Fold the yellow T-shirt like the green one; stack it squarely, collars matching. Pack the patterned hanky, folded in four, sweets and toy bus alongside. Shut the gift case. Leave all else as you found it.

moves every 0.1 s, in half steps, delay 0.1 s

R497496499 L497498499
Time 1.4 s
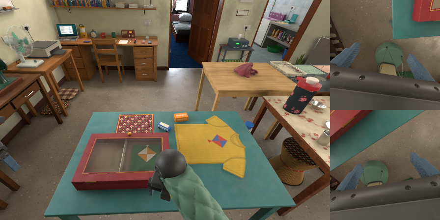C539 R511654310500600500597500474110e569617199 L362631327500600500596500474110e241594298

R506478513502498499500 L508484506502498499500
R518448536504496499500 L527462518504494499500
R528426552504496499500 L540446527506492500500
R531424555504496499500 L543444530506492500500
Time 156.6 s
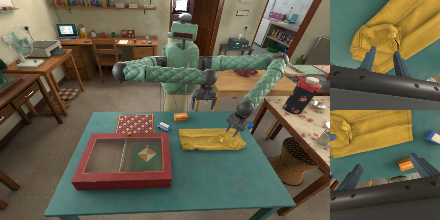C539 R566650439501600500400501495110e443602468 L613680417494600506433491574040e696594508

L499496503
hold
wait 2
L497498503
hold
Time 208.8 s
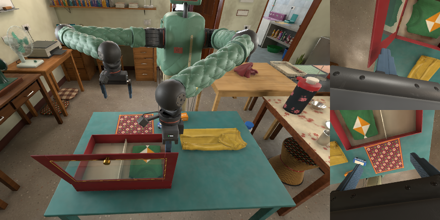C539 R449610408500600501400500495110e363560500 L510615333501599485495515599000e596548437

L501496516
L501496516
L502496514
L501498510
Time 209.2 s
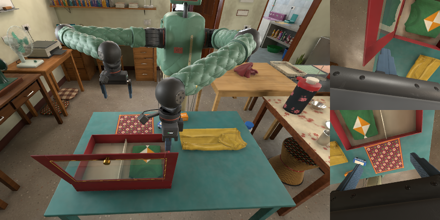C539 R449610408500600501400500495110e363560500 L510615336501599484495516599000e598547437

L502498506
hold
hold
hold
hold
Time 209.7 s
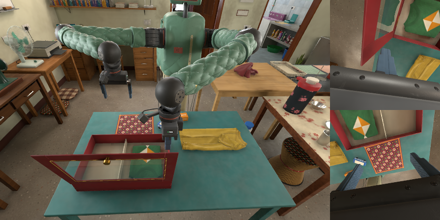C539 R449610408500600501400500495110e363561500 L510615337501599485495515599000e599547437

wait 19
R525510519498500501490e506500487 L516498530504512499510
R547522535498500501480e508500485 L528500560508524498508
R561528545e507504483 L539500574510530497500
R559528546500498500490e508508480 L536500572510530497500
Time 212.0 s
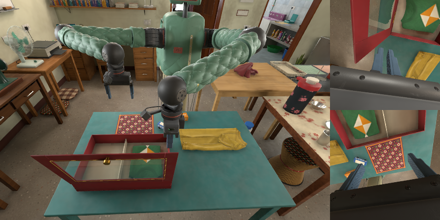C539 R454613411500600500400500495090e363560499 L512616342500599487503513599009e605545438

R557530545e510508478 L534500573510532497504
R556530543499500498494e513508475 L532504572510532497506
R562532535e520506464 L530516560510532499500
R570532528497500497493e527502455 L526528548508534499509
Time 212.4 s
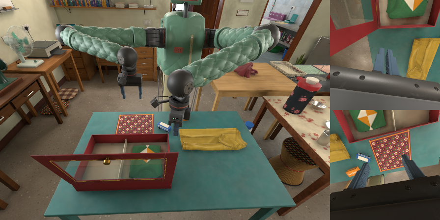C539 R465620420500600499400500495074e364561496 L519616357500600493525507597006e619542439

R576532521 L526536542508534499500
R579532523495500497494 L524536543508534499500e517534494
R578534525495500497500 L525534544509534501500e517534494
R575532524495500497493 L523532545507534502504e517534494
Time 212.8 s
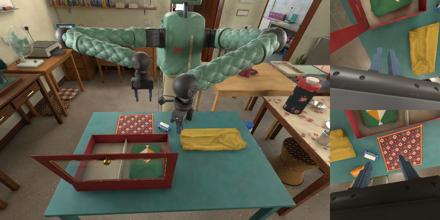C539 R480627425501600497400501495061e370561487 L524624366500600499548501588015e627546440

R575530524 L524532543506534500500e515534495
R577532523495500497494 L524534543508536499500e513534496
R575534522 L524534543508534499500
R575532524495500497493 L524534543507534502505
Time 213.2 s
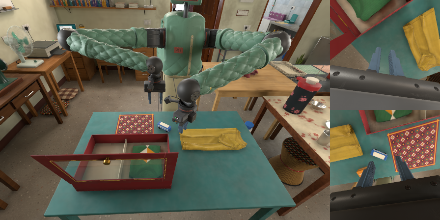C539 R496635430502600494400502495048e378562477 L528631375500600504568497573019e634550440

R575532524 L524534543507534502500
R577532523495500497494e556516440 L526534542508534499500
R577532523e559512441 L524534543508534499500
R575532524495500497493 L524534543506534500504e512534498
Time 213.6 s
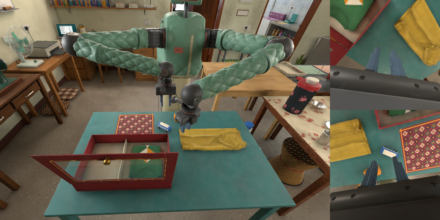C539 R511642434504600491400503495035e388564465 L533639383501600510584494553024e640555441

R575532524 L527536544507534502500e512532498
R572534521497500497500 L524534541506532500500
R552550512 L514552537504526499500
R528562503499500496500 L506566530502518499500
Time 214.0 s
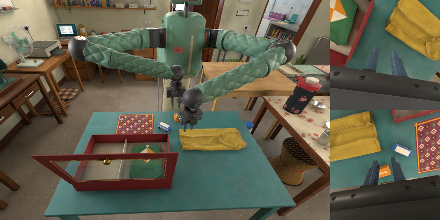C539 R526649439505599489400505495028e401566454 L538647391504599514595492531028e644559441

R514568498501500496500 L502574527501514497500e482546489
R514568498501498496500 L500572527499512498500e480540490
R516568497501498496500 L500572527499514498500e482544491
R516568499501500496500 L503572528499514498500e485548492
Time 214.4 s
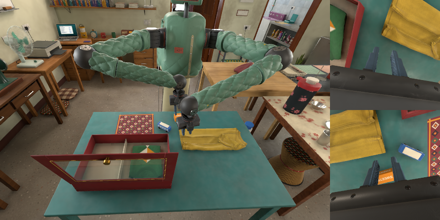C539 R531664438508599489400507494028e406576450 L538662397507599514598490520028e644566440

R516568497501500496500 L503572528499514498500e480550492
R515566495501500496500 L502572527499512498500
R514570498 L500574527497512499500
R514564498501500497500 L502568525499512498500
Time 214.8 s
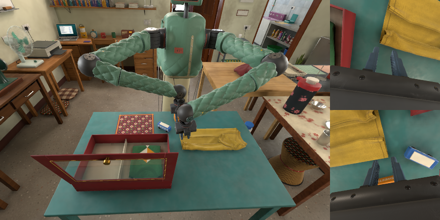C539 R534680437511599490401511494028e409588448 L538680403510599513599489509028e641577439

R510540499499500498500e513526494 L503542516500508500500e482530497
R504512501 L502516508
hold
hold
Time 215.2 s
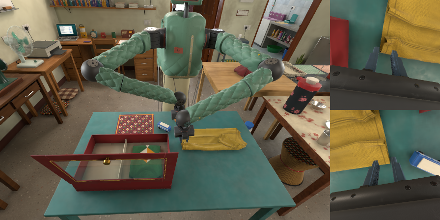C539 R535688436512599490401512494028e411591447 L538688405511599512599489504028e640579439

R503516503 L503514501497500499500
R505538503 L504534499
R505550503502500499500 L506548500497500499500
R505546503 L506546498
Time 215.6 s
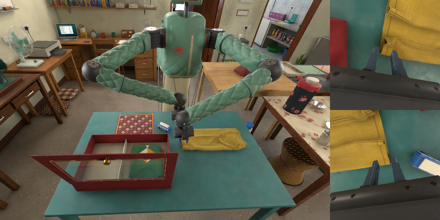C539 R536691437512599490401512494028e411593447 L539691406511599512599488504028e639581438

R505530503 L504530501
R504518505 L503516503e484516497
R503510501 L501510504e484512497
R501512502 L501510502e487516498
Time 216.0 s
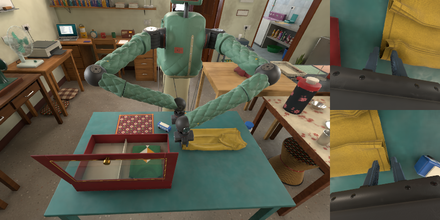C539 R536699437512599491401512494028e413598447 L539699405512599511599488505028e638585438

R501514502 L503514501e494524500
R501512502 L503512501
R501506502 L503508501
hold
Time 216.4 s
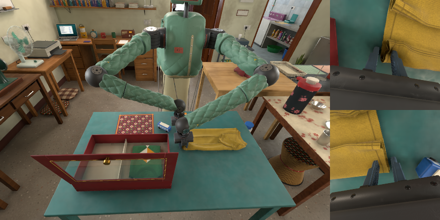C539 R536702437513599491401512494028e413600447 L539702405512599511599488505028e638587438

hold
R503500501500500500497 L503500503498500501497
R504500501500500500494 L505500503500500500494
R505500503
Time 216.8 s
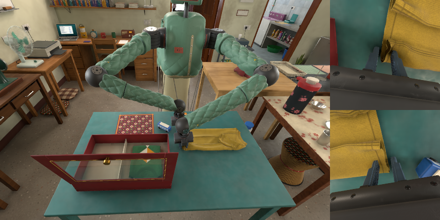C539 R536702437513599491401512494028e413600447 L539702405511599510599488504028e638587438

R505500503500500500497 L507500502500500500491
R505500503
R505498503500500500495 L505500503500500500496
R505498503 L505500503
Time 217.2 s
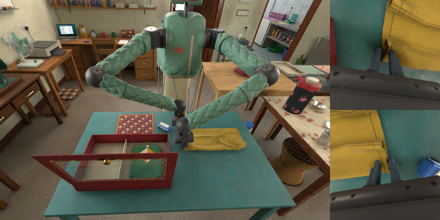C539 R537702437513599491401512494015e414600447 L540702405512599510599488504015e638587438

R505500503500500500497 L505500503500500500497
R505500503 L505500503
R505500503498500501497 L505500503500500500497
R505498503 L505500503
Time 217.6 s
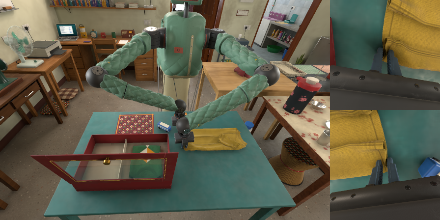C539 R538702437513599491401512494010e414600447 L541702405512599510599488504010e639587439

R505500503500500500497 L505500503500500500497
R505500503 L505500503
R505500503 L505500503
L505500503
